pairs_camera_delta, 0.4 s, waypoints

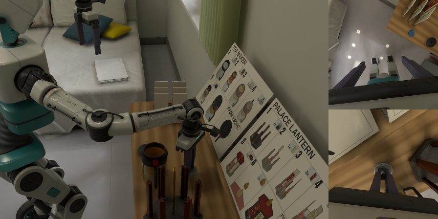R 93 216 1223, 0 83 56, -55 47 -69, 13. L -334 -281 1461, 0 83 56, 65 42 -63, 128. Base. Camera 926, 0 -83 -56

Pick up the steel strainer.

R: position x=-22 y=-102 z=-66 rotation rx=+0.0 ry=-0.1 rz=+0.1 grip=-13 | L: position x=+0 y=+0 z=+0 | base forward=+0 left=+0 turn_left=+0.0
